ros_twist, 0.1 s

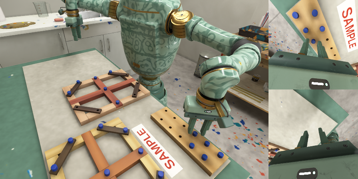R 386 -278 140, 1 -1 -100, -84 -55 0, 36. L 465 543 53, 0 1 -100, 55 -83 0, 29. Base. Camera 839 612 454, -59 -54 -60, -68 73 1

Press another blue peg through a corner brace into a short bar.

right_twist: {linear: {x: 0.000, y: 0.000, z: 0.000}, angular: {x: 0.00, y: 0.00, z: 0.00}}
right_gripper: {position: 0.036}
left_twist: {linear: {x: 0.001, y: 0.004, z: -0.036}, angular: {x: 0.00, y: 0.00, z: 0.00}}
left_gripper: {position: 0.029}
cmd_vel: {linear: {x: 0.000, y: 0.000}, angular: {z: 0.00}}
